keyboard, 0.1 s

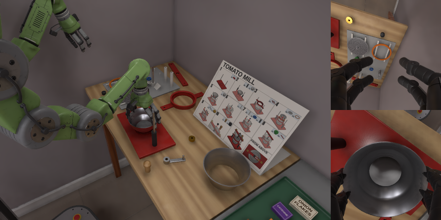R -103 720 779, 0 100 -1, -88 0 48, 122, tips 18 -71 146, 18 67 147, -18 67 147, -18 -71 146. L -393 492 1042, 22 95 22, -72 0 69, 44, tips 18 30 147, 18 -30 146, -18 -30 146, -18 30 146. Base. Camera 794, 0 65 76, 100 0 0

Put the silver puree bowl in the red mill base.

R> f2 x15
